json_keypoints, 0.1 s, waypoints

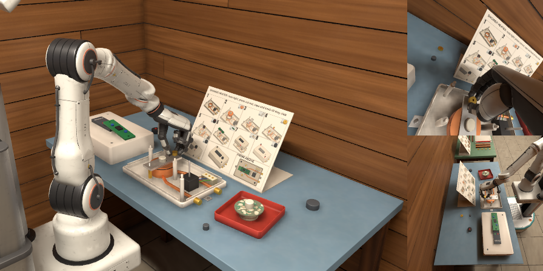R 555 176 78, 0 1 -100, 95 -30 0, 14, tips 22 47 176, 34 81 178, 9 83 178, -14 61 79, -31 60 72. Base. Camera -384 -929 787, 64 65 -41, 72 -70 2
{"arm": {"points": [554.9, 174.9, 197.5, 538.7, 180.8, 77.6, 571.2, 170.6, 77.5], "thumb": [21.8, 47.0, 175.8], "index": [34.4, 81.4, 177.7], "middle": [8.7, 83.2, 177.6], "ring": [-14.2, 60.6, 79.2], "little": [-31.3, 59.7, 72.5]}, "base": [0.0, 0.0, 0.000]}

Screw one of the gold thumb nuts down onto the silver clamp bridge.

{"arm": {"points": [555.7, 175.1, 196.7, 547.7, 181.2, 76.8, 563.9, 169.2, 76.7], "thumb": [24.1, 62.8, 170.8], "index": [32.5, 73.5, 174.9], "middle": [8.1, 76.5, 174.8], "ring": [-14.7, 60.4, 79.2], "little": [-30.4, 58.8, 73.2]}, "base": [0.4, 0.6, 0.000]}
